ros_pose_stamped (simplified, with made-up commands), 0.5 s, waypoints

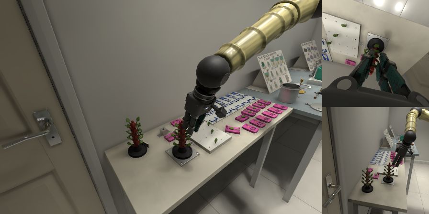R 719 114 174, 33 -2 -94, 5 100 0, 16. Camera 400 473 506, 72 -52 -46, -61 -79 -7
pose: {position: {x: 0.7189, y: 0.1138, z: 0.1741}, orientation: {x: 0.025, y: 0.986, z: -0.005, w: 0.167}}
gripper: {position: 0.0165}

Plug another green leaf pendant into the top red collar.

pose: {position: {x: 0.7181, y: 0.1139, z: 0.1744}, orientation: {x: 0.025, y: 0.986, z: -0.005, w: 0.167}}
gripper: {position: 0.0297}
